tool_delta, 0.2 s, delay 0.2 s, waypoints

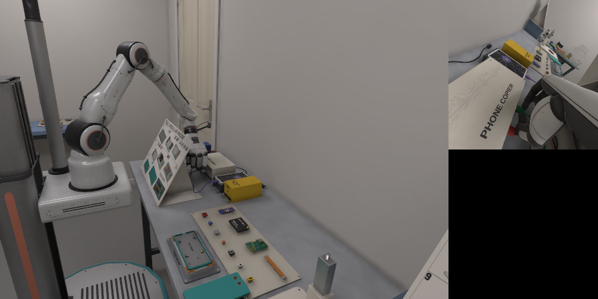R -104 556 1220, 0 100 2, 39 2 -92, 1, tips 25 52 154, 26 83 156, 9 64 89, -14 60 79, -31 59 72. Base. Camera 590, 1 33 94, 100 -4 0

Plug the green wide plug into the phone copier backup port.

R504500500500500500499t502510495i501491495m500499500r500500500l501500501 B500500500
